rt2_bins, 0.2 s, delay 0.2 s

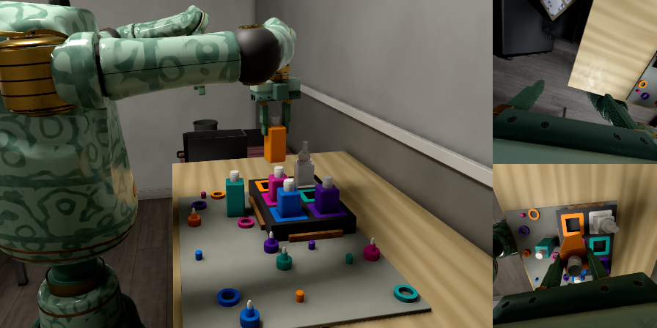R 491 36 208, 0 0 -100, 100 7 0, 42. L 366 459 254, 1 0 -100, 0 -100 0, 110. Base. Camera 196 -868 449, 22 92 -33, 97 -24 -2

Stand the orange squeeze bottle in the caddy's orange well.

0 128 135 110 127 129 117 190 128 128 128 128 128 128 0 128 128 128
